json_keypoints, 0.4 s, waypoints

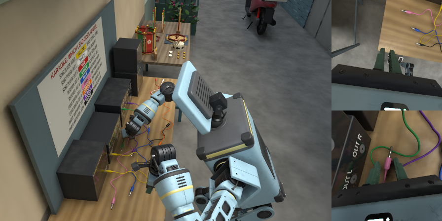R 621 -248 796, 27 -55 -79, -90 -44 0, 34. L 405 326 1058, 24 0 -97, 1 -100 0, 12. Base. Camera 312 960 1934, 5 -80 -60, -99 -10 4
{"right": {"points": [588.8, -182.4, 890.5, 645.2, -236.7, 795.7, 597.0, -260.0, 795.5]}, "left": {"points": [376.5, 326.2, 1175.0, 404.8, 310.5, 1058.3, 404.7, 342.0, 1058.3]}, "base": [0.0, 0.0, 0.000]}

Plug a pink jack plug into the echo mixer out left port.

{"right": {"points": [588.1, -183.0, 887.8, 630.0, -244.0, 792.9, 611.6, -253.1, 792.7]}, "left": {"points": [377.4, 325.8, 1174.6, 405.7, 310.1, 1058.0, 405.5, 341.6, 1057.9]}}
